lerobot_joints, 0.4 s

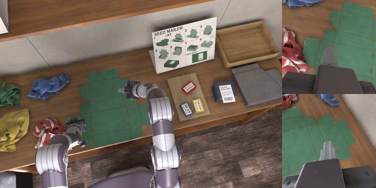R joints 7 42 15 92 -92 -42 17, 583 -99 242, 44 62 -65, 90 -29 33, 0. L joints -5 6 58 99 8 -23 -4, 491 164 201, 64 0 -77, 0 -100 0, 0. Torso joints 783. Base. Camera 95 -93 1390, 36 -9 -93, -24 -97 0
{"right_j1.pos": 6.5, "right_j2.pos": 41.7, "right_j3.pos": 15.0, "right_j4.pos": 92.2, "right_j5.pos": -92.1, "right_j6.pos": -41.9, "right_j7.pos": 17.0, "right_grip.pos": 0, "left_j1.pos": -5.0, "left_j2.pos": 6.3, "left_j3.pos": 57.6, "left_j4.pos": 99.1, "left_j5.pos": 8.4, "left_j6.pos": -22.5, "left_j7.pos": -4.2, "left_grip.pos": 0, "t1.pos": 782.8, "forward.pos": 0.0, "left.pos": 0.0, "turn_left.pos": 0.0}

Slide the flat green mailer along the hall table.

{"right_j1.pos": 13.4, "right_j2.pos": 46.1, "right_j3.pos": 9.6, "right_j4.pos": 92.8, "right_j5.pos": -130.0, "right_j6.pos": -52.5, "right_j7.pos": 37.7, "right_grip.pos": 0, "left_j1.pos": -5.0, "left_j2.pos": 6.3, "left_j3.pos": 57.5, "left_j4.pos": 99.1, "left_j5.pos": 8.5, "left_j6.pos": -22.5, "left_j7.pos": -4.2, "left_grip.pos": 0, "t1.pos": 782.8, "forward.pos": 0.0, "left.pos": 0.0, "turn_left.pos": 0.0}
